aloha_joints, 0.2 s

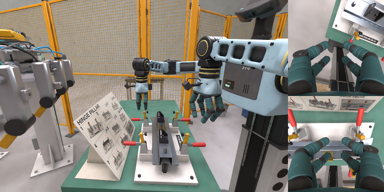R joints 86 32 -79 83 -94 99 -29, 532 -143 226, -1 0 -100, -17 -98 0, 24, tips 19 -21 131, 19 19 131, -19 19 130, -19 -19 130. L joints 101 49 -83 128 -75 98 1, 347 133 284, 1 1 -100, 18 -98 -1, 26, tips 19 22 131, 19 -21 131, -19 -21 131, -19 21 131. Torso joints 748. Base. Camera 597 525 487, -11 -95 -29, -99 12 -2
[1.761, 0.848, -1.441, 2.238, -1.314, 1.715, 0.023, 0.24, 0.019, 0.022, 0.131, 0.019, -0.021, 0.131, -0.019, -0.021, 0.131, -0.019, 0.021, 0.131, 1.506, 0.558, -1.382, 1.452, -1.643, 1.722, -0.514, 0.21, 0.019, -0.021, 0.131, 0.019, 0.019, 0.131, -0.019, 0.019, 0.130, -0.019, -0.019, 0.130, 0.748, 0.000, 0.000, 0.000]

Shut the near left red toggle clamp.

[1.689, 0.685, -1.488, 2.319, -1.401, 1.623, 0.014, 0.24, 0.019, 0.022, 0.131, 0.019, -0.021, 0.131, -0.019, -0.021, 0.131, -0.019, 0.021, 0.131, 1.506, 0.626, -1.383, 1.324, -1.663, 1.700, -0.709, 0.24, 0.019, -0.022, 0.131, 0.019, 0.021, 0.131, -0.019, 0.022, 0.131, -0.019, -0.022, 0.131, 0.748, 0.000, 0.000, 0.000]
